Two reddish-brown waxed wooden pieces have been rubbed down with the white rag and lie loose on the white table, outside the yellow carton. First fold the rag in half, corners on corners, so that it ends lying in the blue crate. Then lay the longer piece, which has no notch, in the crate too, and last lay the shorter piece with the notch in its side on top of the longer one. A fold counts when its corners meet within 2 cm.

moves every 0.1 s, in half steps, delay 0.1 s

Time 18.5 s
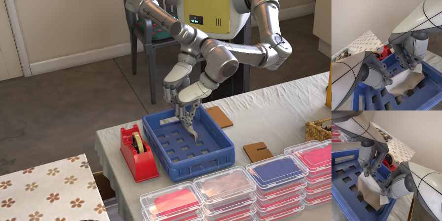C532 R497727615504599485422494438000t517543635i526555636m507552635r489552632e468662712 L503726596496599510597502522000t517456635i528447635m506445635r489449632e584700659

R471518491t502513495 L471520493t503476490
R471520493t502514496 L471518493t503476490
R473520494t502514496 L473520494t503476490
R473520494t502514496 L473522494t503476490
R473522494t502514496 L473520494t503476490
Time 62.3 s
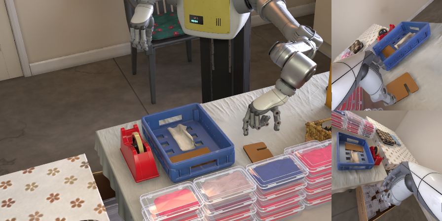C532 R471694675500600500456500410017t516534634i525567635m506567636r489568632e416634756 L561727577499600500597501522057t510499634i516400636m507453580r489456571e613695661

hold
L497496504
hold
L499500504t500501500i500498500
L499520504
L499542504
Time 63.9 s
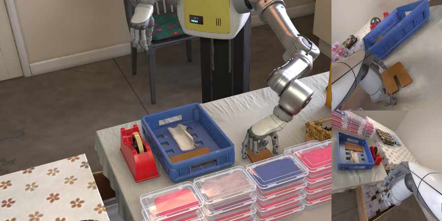C532 R471694676500600500456500410017t516534634i525567635m506567636r489568632e416634756 L561750577499600499597501522059t510501634i516398636m507453580r489456571e612707663

hold
Lt500499500
Lt500497500i500501500
Lt501494500i500505500
Li500508500
Lt501493501i500505500
Lt501493500i500505500
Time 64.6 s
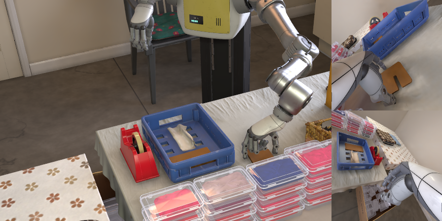C532 R471694675500600500456500410017t516534634i525567635m506567636r489568632e416634756 L561750577499600500598501522054t511498633i516402635m507453580r489456571e611706663

Li500506500
hold
Lt500496501i500503501
Lt501490501i501508501m500500499r500500499
Lt501484500i501513500m500500497r500500497
Lt501481499i501516499m500500496
Lt501483499r500500497
Lt501483499i501515499m500500497r500500497
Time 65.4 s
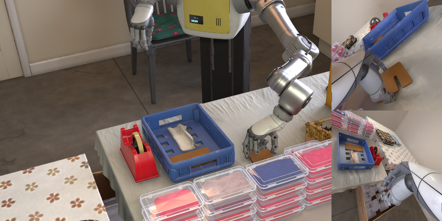C532 R471694676500600500456500410017t516534634i525567635m506567636r489568632e416634756 L561750577499600500598501521047t511494634i516408635m507453576r489456568e611706662

Lt501483500i502514500m500500497r500500497
Lt500485500i501513500m500500497r500499497
Lt501486500i501512500m500500497r500499497
Lt501485500m500500497r500499497
Lt501484500i501513500m500500497r500499497
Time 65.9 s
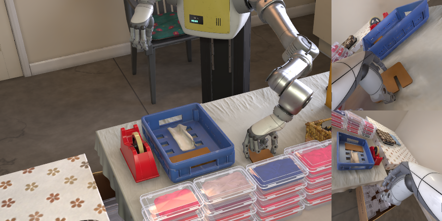C532 R471694676500600500456500410017t516534634i525567635m506567636r489568632e416634756 L561750577499600500598501522047t511494634i516408636m507453572r489455564e611706662

L499510504t501486500i501511500m500499497
L499514504t501488500i501510500r500499498
Lt501489500i501509500m500499498r500499499
Lt501489500i501508500m500499499
L500512502t501490500
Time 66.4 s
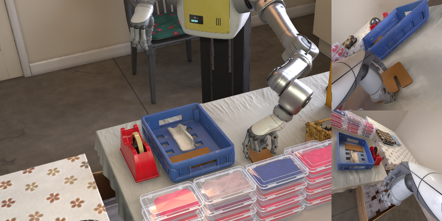C532 R471694676500600500456500410017t516534634i525567635m506567636r489568632e416634756 L561750577499600499598501522048t511494634i516408636m507452568r489454560e611706662

L500510502t501490500i501507500m500500501
L499506504t500490500r500500501
L499502504t500490500i500506500
L501496504t500490500m500500501
L499490504t500490500
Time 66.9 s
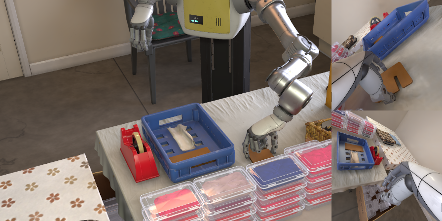C532 R471694675500600500456500410017t516534634i525567635m506567636r489568632e416634756 L561750577499600500598501522048t511494634i516407636m507452569r489454561e611706663

L499482504
L499472504
L499458504
L499446504e497470493
L499432504e497462491
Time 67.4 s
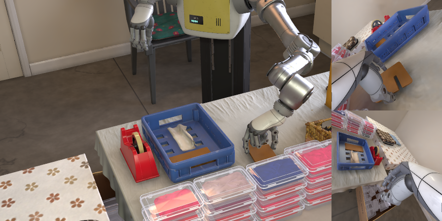C532 R471694675500600500456500410017t516534634i525567635m506567636r489568632e416634756 L560743577499600500598501521048t511494634i516407636m507452569r489454561e612703662

L500424502t500492500m500500501r500501501
L493422503t500492500
L489430502500498500500t500492500
L483446503500492500500t501492500
L477466502500484500500
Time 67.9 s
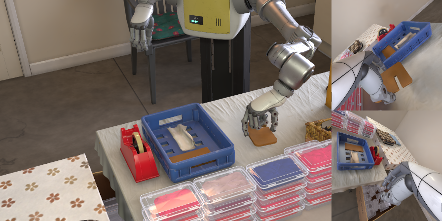C532 R471694675500600500456500410017t516534634i525567635m506567636r489568632e416634756 L559725577499600500597501524048t511494634i516407636m507452570r489455562e611694660

L471482502500474500500
L467490501500464500500
L461494502500460500500
L457496501498460500500
L453498501498460500500
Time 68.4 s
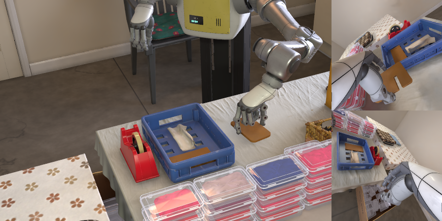C532 R471694675500600500456500410017t516534634i525567635m506567636r489568632e416634756 L549723576499600500583501555048t511494634i516407636m507452570r489455562e613697661

L455498501498464500500
L471496502500476502500
L489496502
hold
hold
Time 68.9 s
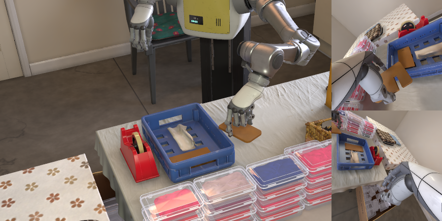C532 R471694675500600500456500410017t516534634i525567635m506567636r489568632e417634756 L544723576499600500575501567048t511494634i516407636m507452570r489455562e611699661

L479498503498484500500
L462498500498468498500
L451498500500460498500
L453494501500460500500
L453496503498460500500e456502495
